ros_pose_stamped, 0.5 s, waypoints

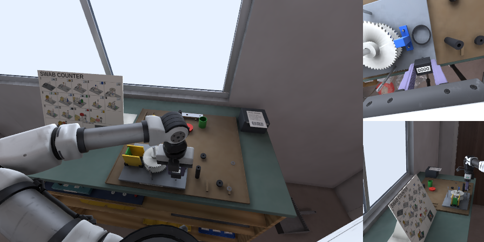R 517 -107 85, 0 -1 -100, -47 -88 1, 35. Base. Head -20 43. Camera 247 -28 596, 68 -25 -69, -34 -94 0
pose: {position: {x: 0.5170, y: -0.1071, z: 0.0847}, orientation: {x: 0.971, y: -0.240, z: 0.001, w: 0.003}}
gripper: {position: 0.0348}
base: {forward: 0.0000, left: 0.0000, turn_left: 0.000}
head: {pan: -0.350, tilt: 0.758}

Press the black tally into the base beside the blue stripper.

pose: {position: {x: 0.5177, y: -0.1028, z: 0.0628}, orientation: {x: 0.970, y: -0.243, z: 0.002, w: 0.003}}
gripper: {position: 0.0000}
base: {forward: 0.0000, left: -0.0001, turn_left: 0.000}
head: {pan: -0.352, tilt: 0.758}
